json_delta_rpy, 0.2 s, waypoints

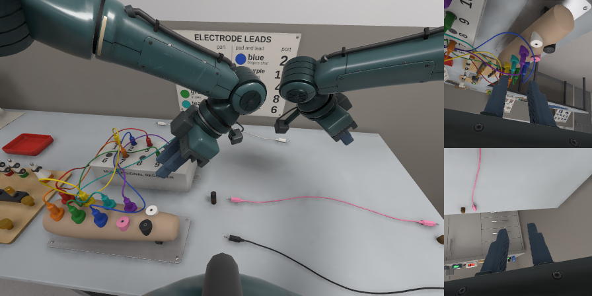R 481 -279 194, 16 -70 -69, 97 22 -1, 28. L 384 117 194, -17 72 -67, -97 -23 0, 28. Base. Head 0 42. Camera 113 1 483, 74 0 -67, 0 -100 0

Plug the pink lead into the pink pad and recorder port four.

{"right": {"position": {"x": -0.1, "y": -0.6, "z": -0.2}, "rotation": {"roll": 0.1, "pitch": 0.0, "yaw": 0.0}}, "left": {"position": {"x": -0.1, "y": -0.7, "z": 0.1}, "rotation": {"roll": 0.1, "pitch": 0.0, "yaw": 0.0}}, "base": {"forward": 7.3, "left": -11.0, "turn_left": -6.3}}
